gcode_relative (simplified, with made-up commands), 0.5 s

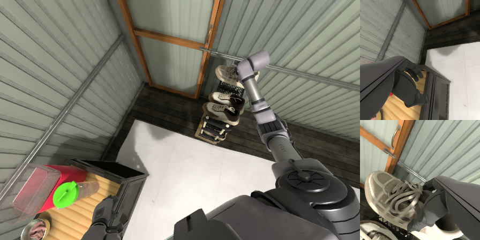R 534 -598 316, 0 -1 -100, 67 -75 1, 72, tips 14 0 126, 24 88 125, 5 85 125, -14 83 122, -35 82 109. L 180 359 173, -19 12 -97, -98 3 20, 42, tips 15 -18 124, 23 -75 125, 5 -75 125, -13 -75 122, -34 -75 109. Base. Head -26 69. Camera 210 -25 912, 33 -16 -93, -44 -90 0

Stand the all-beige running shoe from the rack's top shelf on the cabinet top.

T1 G91 G1 X-6.9 Y101.6 Z21.0 A-0.1 B-0.1 C4.0 S56.9
T2 G91 G1 X0.0 Y0.0 Z0.0 A0.0 B0.0 C0.0 S41.9
